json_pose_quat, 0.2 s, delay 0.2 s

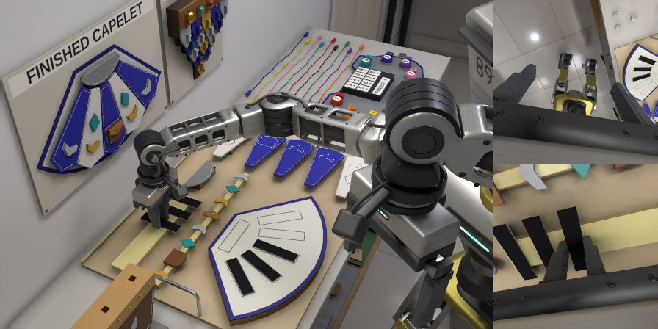R 449 -553 858, 0 0 -100, 83 55 0, 23. L 393 95 1300, 0 0 -100, 0 -100 0, 110. Base. Camera 729 391 1800, -37 -68 -63, -88 48 0
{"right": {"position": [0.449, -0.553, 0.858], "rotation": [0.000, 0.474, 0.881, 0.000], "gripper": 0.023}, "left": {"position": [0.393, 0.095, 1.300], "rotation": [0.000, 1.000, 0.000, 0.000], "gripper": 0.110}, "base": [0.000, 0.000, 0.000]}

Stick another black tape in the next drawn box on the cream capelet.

{"right": {"position": [0.437, -0.544, 0.874], "rotation": [0.000, 0.466, 0.885, 0.000], "gripper": 0.010}}
